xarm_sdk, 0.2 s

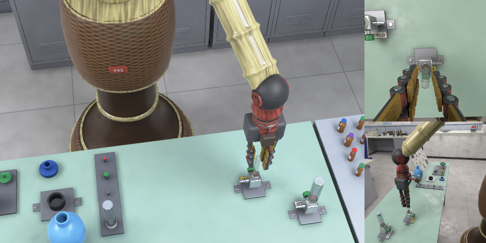R 625 389 925, 1 1 -100, 14 -99 -1, 23. Camera 1432 159 2202, -59 2 -81, 3 100 0
arm.set_servo_cartesian([625.5, 389.3, 924.5, -179.5, -0.6, 7.8])
arm.set_gripper_position(148)

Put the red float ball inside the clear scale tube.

arm.set_servo_cartesian([623.0, 386.3, 957.9, -179.6, -0.4, 7.8])
arm.set_gripper_position(129)
